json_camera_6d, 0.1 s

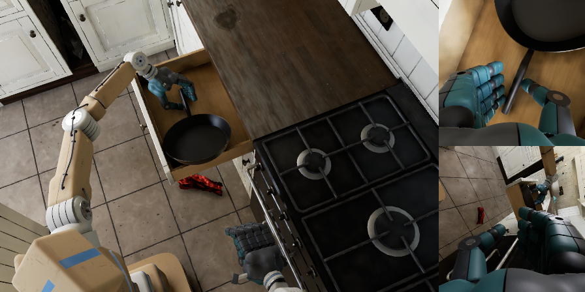R 70 294 1263, -45 -49 74, 13 -86 -49, 26, tips 0 -28 180, 43 24 184, 14 24 184, -14 24 184, -43 24 184. L -148 -198 1644, 64 46 61, -63 78 6, 38, tips 0 36 179, 43 -28 183, 14 -28 183, -14 -28 183, -43 -28 183. Camera 2164, -4 -42 -90
{"right": {"position": [0.070, 0.294, 1.263], "rotation": [-0.882, 0.122, -0.455, 0.134, -0.861, -0.490], "gripper": 0.026, "thumb": [0.000, -0.028, 0.180], "index": [0.043, 0.024, 0.184], "middle": [0.014, 0.024, 0.184], "ring": [-0.014, 0.024, 0.184], "little": [-0.043, 0.024, 0.184]}, "left": {"position": [-0.148, -0.198, 1.644], "rotation": [0.449, 0.423, -0.787, -0.625, 0.778, 0.061], "gripper": 0.038, "thumb": [0.000, 0.036, 0.179], "index": [0.043, -0.028, 0.183], "middle": [0.014, -0.028, 0.183], "ring": [-0.014, -0.028, 0.183], "little": [-0.043, -0.028, 0.183]}}

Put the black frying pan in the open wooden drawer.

{"right": {"position": [0.070, 0.294, 1.263], "rotation": [-0.883, 0.121, -0.454, 0.134, -0.862, -0.490], "gripper": 0.026, "thumb": [0.000, -0.028, 0.180], "index": [0.043, 0.024, 0.184], "middle": [0.014, 0.024, 0.184], "ring": [-0.014, 0.024, 0.184], "little": [-0.043, 0.024, 0.184]}, "left": {"position": [-0.146, -0.191, 1.641], "rotation": [0.400, 0.542, -0.739, -0.690, 0.709, 0.146], "gripper": 0.039, "thumb": [0.000, 0.036, 0.180], "index": [0.043, -0.031, 0.183], "middle": [0.014, -0.031, 0.183], "ring": [-0.014, -0.031, 0.183], "little": [-0.043, -0.031, 0.183]}}
